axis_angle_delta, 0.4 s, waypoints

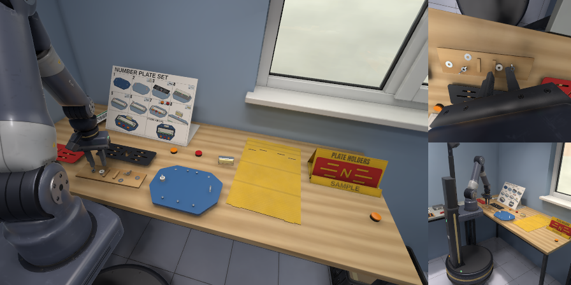R 342 118 864, -1 0 -100, -45 89 0, 27. Base. Camera -136 -410 1426, 78 17 -60, 25 -97 5

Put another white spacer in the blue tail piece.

position: 0.1 -0.3 0.0; rotation: 0.00 0.01 -1.00 26.4
base: 0.0 0.0 0.0
